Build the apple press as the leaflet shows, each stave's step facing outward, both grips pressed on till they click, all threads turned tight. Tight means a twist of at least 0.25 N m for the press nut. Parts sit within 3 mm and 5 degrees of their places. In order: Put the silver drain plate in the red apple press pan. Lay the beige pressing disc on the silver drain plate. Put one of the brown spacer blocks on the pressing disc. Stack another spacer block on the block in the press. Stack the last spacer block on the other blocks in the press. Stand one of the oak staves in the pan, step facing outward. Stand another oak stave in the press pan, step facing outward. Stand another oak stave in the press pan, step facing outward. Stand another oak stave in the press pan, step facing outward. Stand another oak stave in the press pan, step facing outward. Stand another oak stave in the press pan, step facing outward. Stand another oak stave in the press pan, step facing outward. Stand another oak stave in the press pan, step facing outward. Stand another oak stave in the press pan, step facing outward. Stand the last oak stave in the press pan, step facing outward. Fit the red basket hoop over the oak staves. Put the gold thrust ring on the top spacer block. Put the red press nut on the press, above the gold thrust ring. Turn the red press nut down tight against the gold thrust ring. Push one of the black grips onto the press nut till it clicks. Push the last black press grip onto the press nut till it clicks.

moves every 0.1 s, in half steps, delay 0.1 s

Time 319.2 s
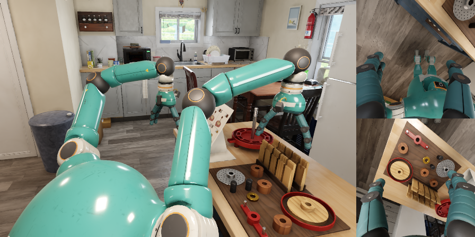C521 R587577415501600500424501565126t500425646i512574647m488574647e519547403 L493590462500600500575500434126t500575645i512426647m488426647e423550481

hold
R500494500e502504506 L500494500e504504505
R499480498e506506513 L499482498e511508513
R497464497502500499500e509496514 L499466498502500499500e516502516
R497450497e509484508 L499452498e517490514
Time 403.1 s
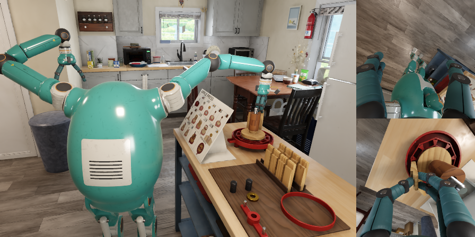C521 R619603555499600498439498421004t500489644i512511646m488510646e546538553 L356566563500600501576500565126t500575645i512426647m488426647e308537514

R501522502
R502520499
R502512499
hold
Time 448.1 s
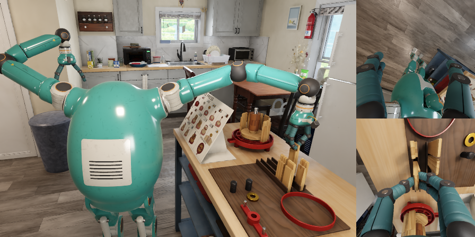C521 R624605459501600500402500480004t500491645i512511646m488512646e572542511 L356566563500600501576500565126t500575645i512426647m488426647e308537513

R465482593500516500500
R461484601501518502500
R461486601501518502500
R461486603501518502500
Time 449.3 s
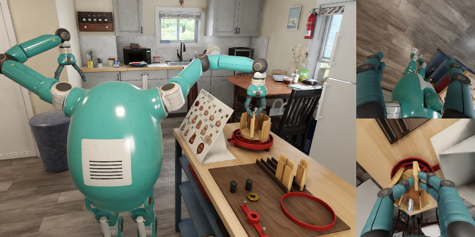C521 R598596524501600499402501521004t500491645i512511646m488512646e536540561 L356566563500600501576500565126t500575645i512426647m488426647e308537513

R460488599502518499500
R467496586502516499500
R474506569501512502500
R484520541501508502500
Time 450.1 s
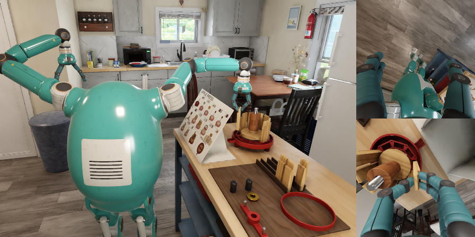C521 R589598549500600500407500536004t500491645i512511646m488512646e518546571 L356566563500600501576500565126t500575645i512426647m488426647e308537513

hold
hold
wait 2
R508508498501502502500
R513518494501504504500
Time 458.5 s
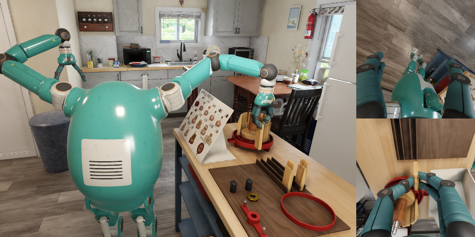C521 R599598497501600500403500476004t500491645i512511646m488511646e547537551 L356566563500600501576500565126t500575645i512426647m488426647e308537513

R472484603e430506552
R472486603
R471488601
R475494588500498500500
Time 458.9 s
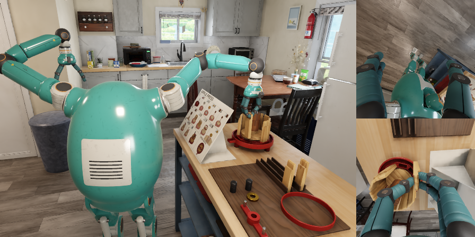C521 R592595520500600500403500475004t500491645i512511646m488511646e532538563 L356566563500600501576500565126t500575645i512426647m488426647e308537513

R481502571
R489518543
R496528520
R499520504
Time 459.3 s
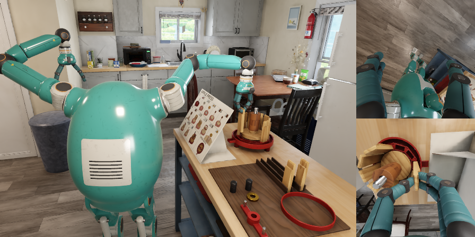C521 R588595535500600499403500474004t500491645i512511646m488511646e521541568 L356566563500600501576500565126t500575645i512426647m488426647e308537513

hold
hold
hold
hold
hold
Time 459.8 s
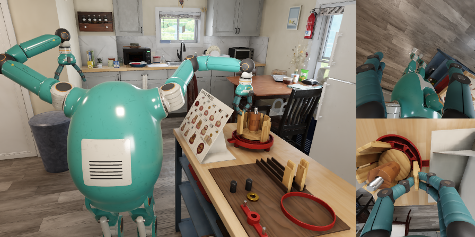C521 R588598536500600499403500474004t500491645i512511646m488511646e521543569 L356566563500600501576500565126t500575645i512426647m488426647e308537513

hold
R507508502501500502500
R516518503499500504500
R516526503
R509530501501502502500
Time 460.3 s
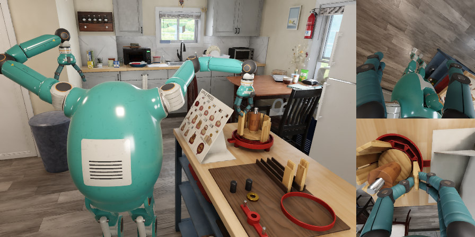C521 R590601536498600499403498474004t500491645i512511646m488511646e523543568 L356566563500600501576500565126t500575645i512426647m488426647e308537513

R504528501
R500524500
R500522500
R503520501
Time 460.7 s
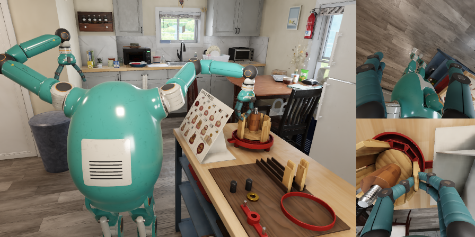C521 R590607536498600500403498475004t500491645i512511646m488511646e525546569 L356566563500600501576500565126t500575645i512426647m488426647e308537513

R503512501
R500504500
Rt500526484m500478489
hold
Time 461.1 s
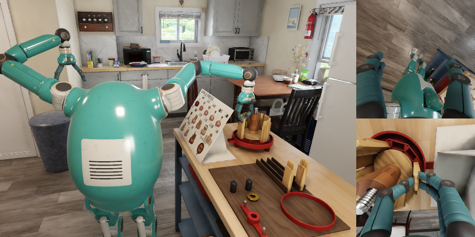C521 R591609536498600500403498475004t500491645i512511646m488511646e525547569 L356566563500600501576500565126t500575645i512426647m488426647e308537513

Rt500520489i500483492m500483492
Rt500507497i500494498m500494498
Rt500499500i500501500m500501500
Rt500498500i500502500m500502500
Rt500498500i500502500m500502500
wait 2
R500500500
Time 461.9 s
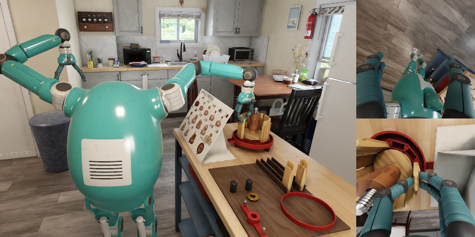C521 R591609536498600500403498475010t500488645i512514647m488514646e525547569 L356566563500600500576500565126t500575645i512426647m488426647e308537513

R498500501
hold
Rm500499500
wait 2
R499482498t500498500i500502500m500501500
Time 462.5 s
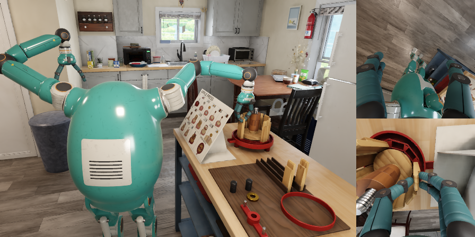C521 R590609536498600500403498475010t500487645i512514647m488514646e525547569 L356566563500600501576500565126t500575645i512426647m488426647e308537513

R501466497
R505462488t500497500m500502500
R510466474t500496500i500503500m500503500
R522478449t500494500i500504500m500505500
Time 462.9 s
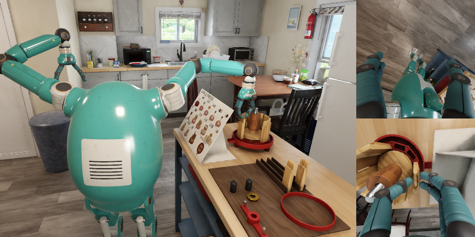C521 R591602534498600500403498475014t500485645i512516647m488515646e525545568 L356566563500600501576500565126t500575645i512426647m488426647e308537513

R529490428
R536500409
R540504401499500498500
R543506396499502498500i500501500
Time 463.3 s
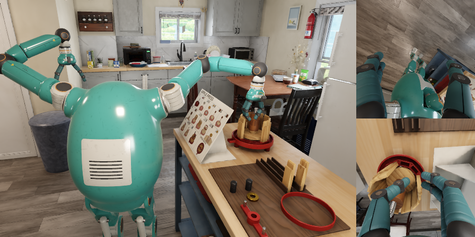C521 R598600518498600500403498475023t500479645i512519647m488519646e536542561 L356566563500600501576500565126t500575645i512426647m488426647e308537513

R543508396
R541508397
R541506397499500498500
R541506397
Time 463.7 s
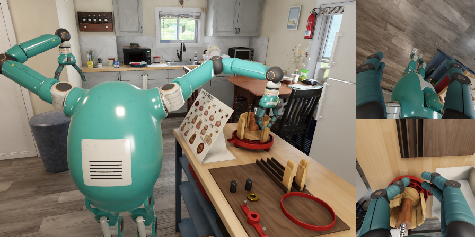C521 R607602495498600500403498476024t500479645i512520647m488519646e552541548 L356566563500600501576500565126t500575645i512426647m488426647e308537513

R541506399499502498500
R541506397
R543508396499500496500
R541508397
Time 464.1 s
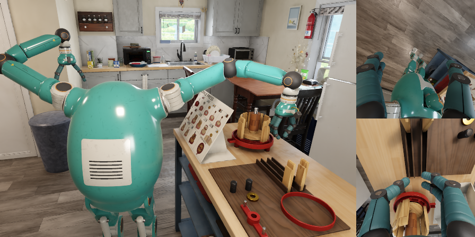C521 R616603472498600500403498477024t500479645i512520647m488520646e565541529 L356566563500600501576500565126t500575645i512426647m488426647e308537513

R539508399501502497500
R537510406
R534514416
R524518438
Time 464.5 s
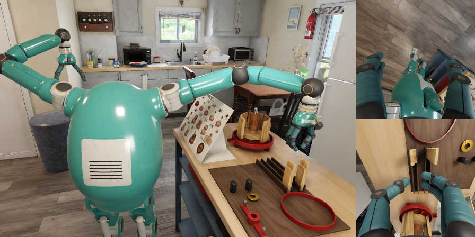C521 R625605451499600500403499477024t500479645i512520647m488520646e573545507 L356566563500600501576499565126t500575645i512426647m488426647e308537513

R515520462
R508514485
R503504497
hold
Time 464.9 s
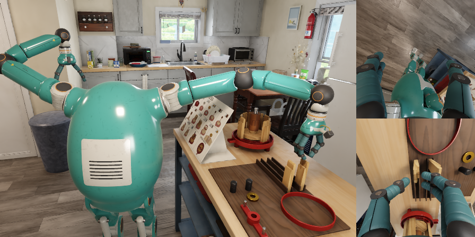C521 R628609444500600500403500477024t500479645i512520647m488520646e575547495 L356566563500600501576500565126t500575645i512426647m488426647e308537513

hold
hold
R500518500
R500534500t500504500i500496500m500496500
R500536500t500505500i500495500
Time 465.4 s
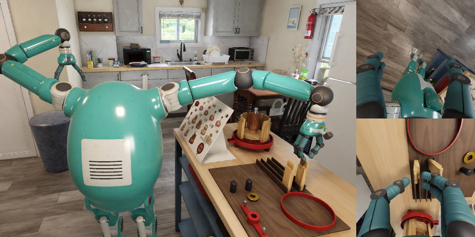C521 R628611444500600500403500477024t500479645i512520647m488519646e575547495 L356566563500600501576500565126t500575645i512426647m488426647e308537513

R500528500i500495500m500496500
R501516502t500505500i500495500m500496500
Rt500505500i500495500m500496500
R500500500t500505500i500495500m500496500
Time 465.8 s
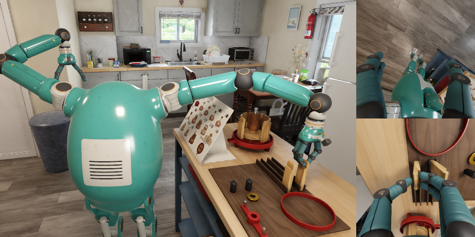C521 R628616444500600500403500477012t500485645i512514647m488515646e575548495 L356566563500600501576500565126t500575645i512426647m488426647e308537513

Rt500505500i500495500m500495500
Rt500499500i500499500m500498500
Rt500510495i500492496m500493497
Rt500521489i500484492m500485493
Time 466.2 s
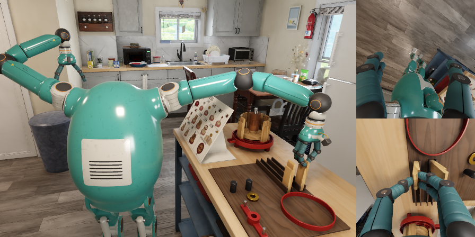C521 R628616444500600500403500477008t500487646i512512647m488512647e575548495 L356566563500600501576500565126t500575645i512426647m488426647e308537513

Rt500529483i500478489m500479489
R500498500t500527484
R500482500i500478489
R500466500
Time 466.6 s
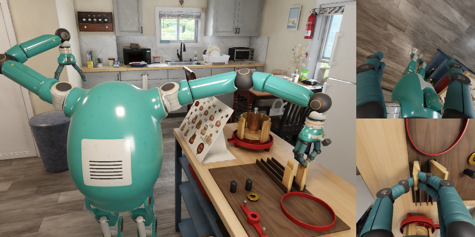C521 R628616444500600500403500478004t500490645i512510646m488511646e575548495 L356566563500600501576500565126t500575645i512426647m488426647e308537513

R499456504
R495454512500498500500
R488462529500492500500
R482472548500488500500
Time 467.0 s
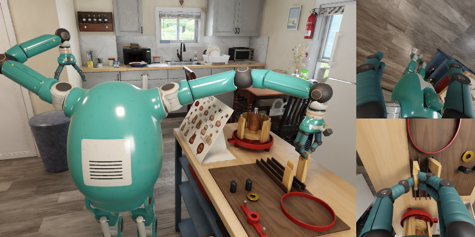C521 R627606446500600500403500476004t500490644i512510646m488511646e575547497 L356566563500600501576500565126t500575645i512426647m488426647e308537513

R472478572500484500500
R462480592500480500500
R459482601500476500500
R459484601501476502500e461488601
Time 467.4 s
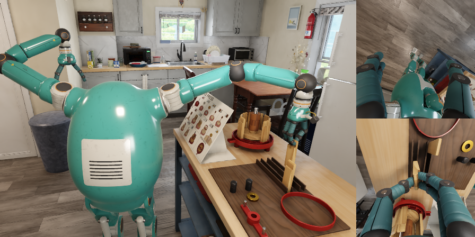C521 R621602462501600500407501463004t500490644i512510646m488511646e571543515 L356566563500600501576500565126t500575645i512426647m488426647e308537513

R458484599501476502500e457494596
R460486599501476502500
R461484601501476502500
R459484601501476502500
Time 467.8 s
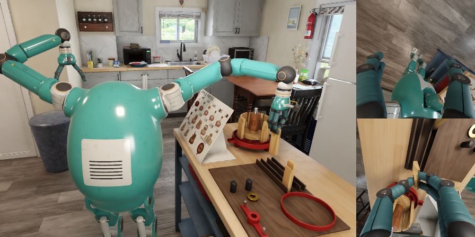C521 R612598484501600500415501447004t500490644i512510646m488511646e562541536 L356566563500600501576500565126t500575645i512426647m488426647e308537513

R458484599501478502500
R458484599500478500500
R460486599500476500500
R459488597501476502500
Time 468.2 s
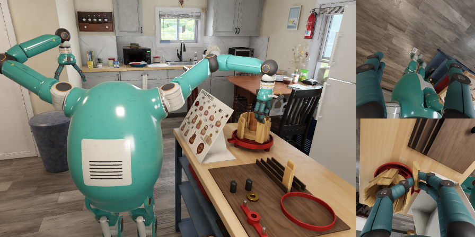C521 R602595506501600500426501433004t500490644i512510646m488511646e547539552 L356566563500600501576500565126t500575645i512426647m488426647e308537513

R465494587501480502500
R473502567501484502500
R484518541501490502500
R493528519500496500500
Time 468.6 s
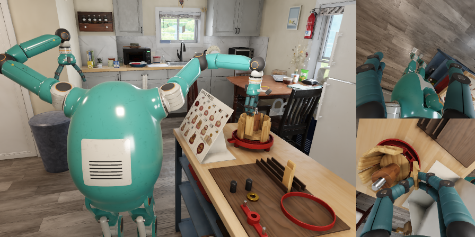C521 R595595523500600500436500423004t500490644i512510646m488511646e533539562 L356566563500600500576500565126t500575645i512426647m488426647e308537513

R499520504
R500506500
hold
hold
R500500500
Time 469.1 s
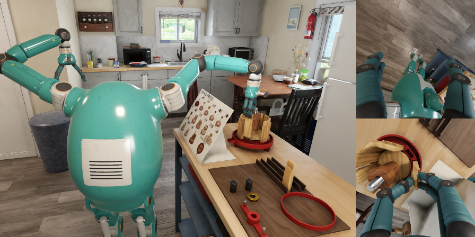C521 R595598525500600500437500422004t500490644i512510646m488511646e531541564 L356566563500600501576500565126t500575645i512426647m488426647e308537513

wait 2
R504508507498502501500
R507518515497502503500
R506526513497502503500
R504530507
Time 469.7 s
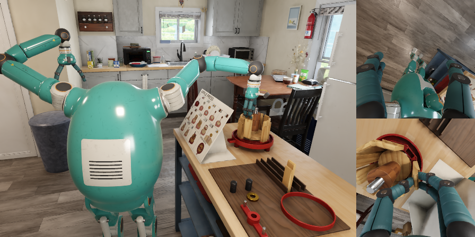C521 R595600526499600498436498423004t500490644i512510646m488511646e532542564 L356566563500600501576500565126t500575645i512426647m488426647e308537513

R503528503
R500524500
R500520500
R501520502
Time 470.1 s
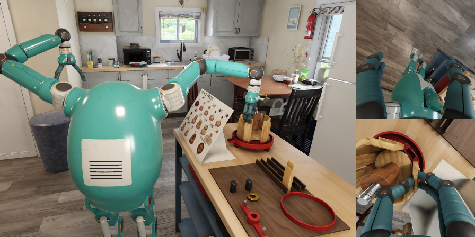C521 R596606527499600498436497423004t500490644i512510646m488511646e532545565 L356566563500600501576500565126t500575645i512426647m488426647e308537513

R501512502
hold
R500502500
hold
Rt500520490i500483493m500484493
Rt500507497i500494498m500494498
Rt500499500i500501500m500501500
Rt500498500i500502500m500502500
Ri500502500m500502500
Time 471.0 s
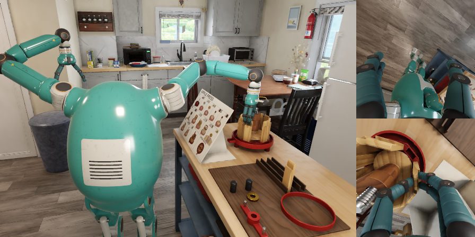C521 R596608527499600498436498423007t500488645i512512647m488512646e533546565 L356566563500600501576500565126t500575645i512426647m488426647e308537513

hold
hold
R499500498t500499500
hold
hold
Rm500499500
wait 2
R500486500t500499500i500502500m500502500
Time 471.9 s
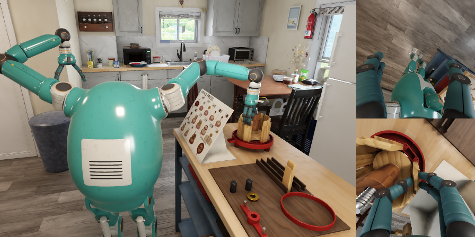C521 R596609527499600498436498423010t500486645i512513647m488513646e533546565 L356566563500600501576500565126t500575645i512426647m488426647e308537513

R499470498
R501462491500502500500t500499500
R504464480500504500500t500496500i500504500m500503500
R508476460500508500500t500494500i500505500m500505500
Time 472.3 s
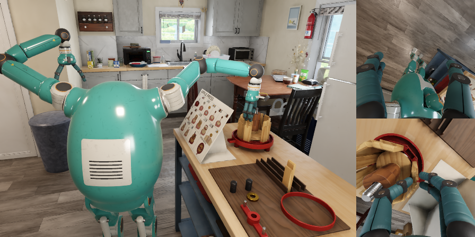C521 R596602526499600498435498424013t500485645i512515647m488515646e532544564 L356566563500600501576500565126t500575645i512426647m488426647e308537513

R513490441500514500500
R516500419500518500500
R520504405500520500500
R520506399502520499500e565506452
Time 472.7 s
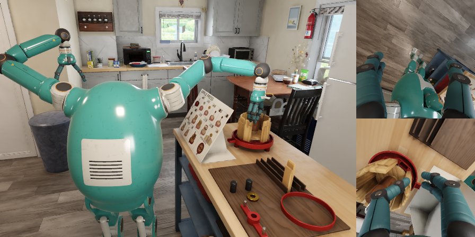C521 R599600511499600498427498432023t500480645i512520647m488520646e540542559 L356566563500600501576500565126t500575645i512426647m488426647e308537513

R520506399501522497500t500499501e563504446
R520506399499522498500e561504441
R521506401500520500500
R521508401499520498500
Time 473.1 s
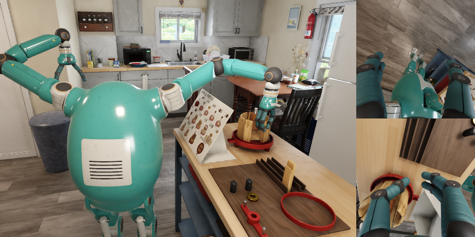C521 R604602489499600499417499444024t500479646i512520647m488520646e554542547 L356566563500600501576499565126t500575645i512426647m488426647e308537513

R519508402499522498500
R519506402499522498500
R520506399499522498500
R520508399499522498500
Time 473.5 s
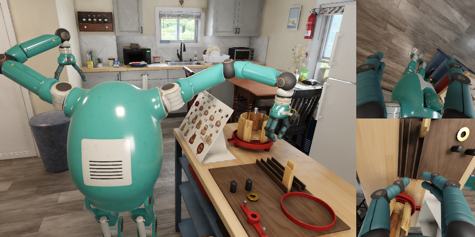C521 R608603467499600500409499458024t500479646i512520647m488520646e565543531 L356566563500600501576500565126t500575645i512426647m488426647e308537513

R519508402499520498500
R518510410499518498500
R516514424499516498500
R510518446499512498500
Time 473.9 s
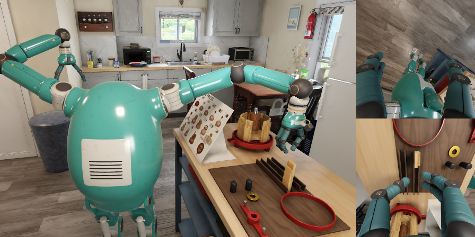C521 R613605447500600500404500472024t500479646i512520647m488520646e572544512 L356566563500600501576500565126t500575645i512426647m488426647e308537513

R507520468500508500500
R504514486
hold
R500500500
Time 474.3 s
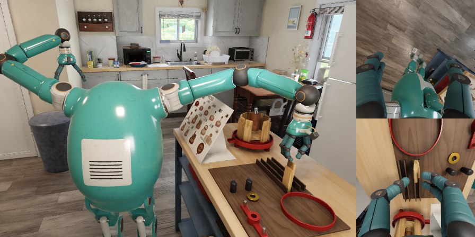C521 R614609440500600500403500477024t500479646i512520647m488520646e574546503 L356566563500600501576500565126t500575645i512426647m488426647e308537513

hold
hold
R500518500
R498534501t500505500i500495500m500496500
R498536501t500506500
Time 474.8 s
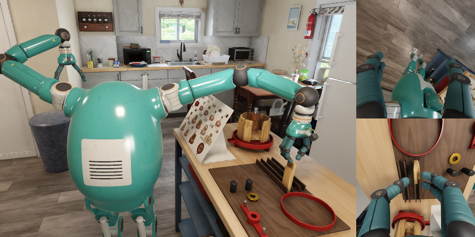C521 R614611440500600500403500477024t500479646i512520647m488520646e574546503 L356566563500600501576500565126t500575645i512426647m488426647e308537513

R501530502t500506500i500495500m500496500
R500516500t500506500i500494500m500495500
R500506500t500506500i500495500
Rt500506500i500494500m500495500
